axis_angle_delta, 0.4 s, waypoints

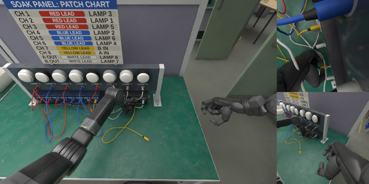R 348 -281 1028, -20 46 -86, 95 31 -6, 13, tips 17 27 106, 17 67 108, 6 44 74, -10 40 66, -21 39 59. L 565 16 838, 40 -79 -47, 10 -47 88, 0, tips 13 -35 106, 19 -55 109, 7 -46 63, -10 -43 56, -22 -42 51. Base. Head 0 47. Camera 70 -3 1484, 68 0 -73, 0 -100 0

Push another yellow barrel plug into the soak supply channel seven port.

right position: 0.1 0.0 0.0; rotation: -0.22 0.96 -0.18 0.1; gripper: 1.3; thumb: 0.0 0.0 0.0; index: 0.0 0.0 0.0; middle: 0.0 0.0 -0.1; ring: 0.0 0.0 -0.1; little: 0.0 0.0 -0.1
left position: -0.9 0.0 0.0; rotation: -0.41 -0.60 -0.69 0.1; gripper: 0.0; thumb: 0.6 -2.0 -1.2; index: 0.4 1.9 -1.4; middle: 0.0 0.0 0.0; ring: 0.0 0.0 0.0; little: 0.0 0.0 0.0
